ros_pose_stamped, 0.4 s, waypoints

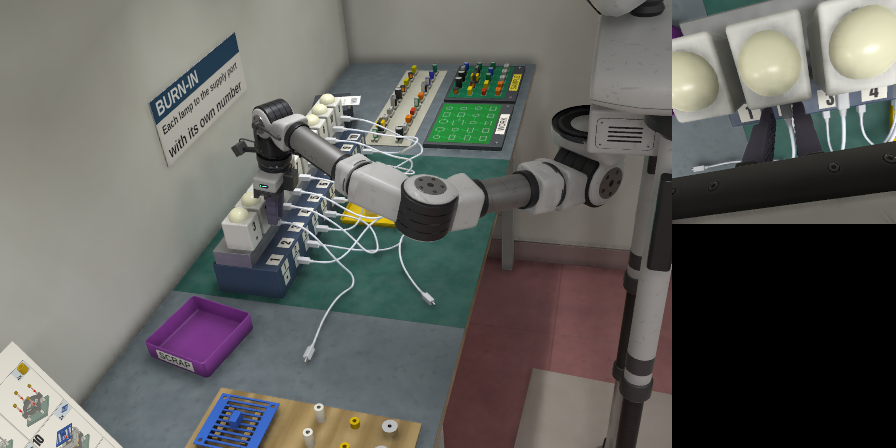R 838 124 148, 17 1 -99, 5 -100 0, 20. Base. Camera 209 1192 926, 35 -75 -56, -93 -34 -13
pose: {position: {x: 0.8383, y: 0.1239, z: 0.1478}, orientation: {x: -0.996, y: -0.022, z: -0.085, w: 0.004}}
gripper: {position: 0.0198}
base: {forward: 0.0000, left: 0.0000, turn_left: 0.000}

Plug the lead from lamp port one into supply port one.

pose: {position: {x: 0.7885, y: 0.1873, z: 0.1470}, orientation: {x: -0.968, y: -0.234, z: -0.087, w: 0.022}}
base: {forward: -0.0001, left: 0.0000, turn_left: 0.000}
